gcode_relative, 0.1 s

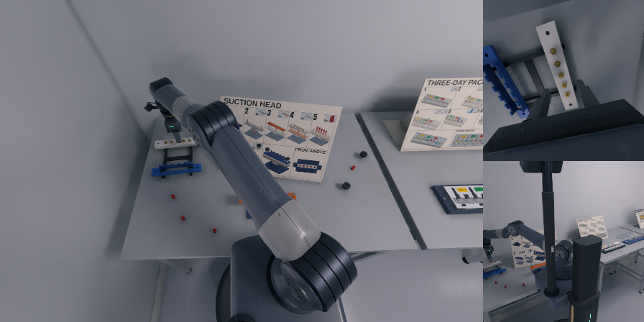R 606 397 75, 0 0 -100, 100 9 0, 54. Base. Head -2 56. Camera 13 153 743, 56 -2 -83, -3 -100 0

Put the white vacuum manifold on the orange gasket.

G91 G1 X0.1 Y0.3 Z-10.2 A0.0 B-0.2 C-0.2 S53.7
